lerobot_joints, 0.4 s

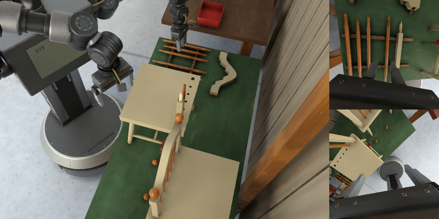R joints 155 -11 -134 89 -25 63 -157, 455 30 534, 0 0 -100, 0 -100 0, 110. L joints 57 112 -100 121 -35 -6 -65, 207 586 142, 22 -7 -97, 36 -92 15, 34. Torso joints 555. Base. Camera 981 -229 1375, -38 34 -86, 66 75 1
{"right_j1.pos": 154.7, "right_j2.pos": -10.6, "right_j3.pos": -133.7, "right_j4.pos": 89.4, "right_j5.pos": -25.4, "right_j6.pos": 63.2, "right_j7.pos": -156.8, "right_grip.pos": 100, "left_j1.pos": 57.2, "left_j2.pos": 112.0, "left_j3.pos": -100.4, "left_j4.pos": 121.4, "left_j5.pos": -35.2, "left_j6.pos": -6.4, "left_j7.pos": -64.8, "left_grip.pos": 31, "t1.pos": 555.2, "forward.pos": 0.0, "left.pos": 0.0, "turn_left.pos": 0.0}

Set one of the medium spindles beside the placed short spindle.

{"right_j1.pos": 154.8, "right_j2.pos": -10.6, "right_j3.pos": -133.7, "right_j4.pos": 89.5, "right_j5.pos": -25.4, "right_j6.pos": 63.2, "right_j7.pos": -156.8, "right_grip.pos": 100, "left_j1.pos": 52.6, "left_j2.pos": 103.3, "left_j3.pos": -104.5, "left_j4.pos": 111.8, "left_j5.pos": -38.0, "left_j6.pos": -9.0, "left_j7.pos": -55.9, "left_grip.pos": 31, "t1.pos": 555.2, "forward.pos": 0.0, "left.pos": 0.0, "turn_left.pos": 0.0}
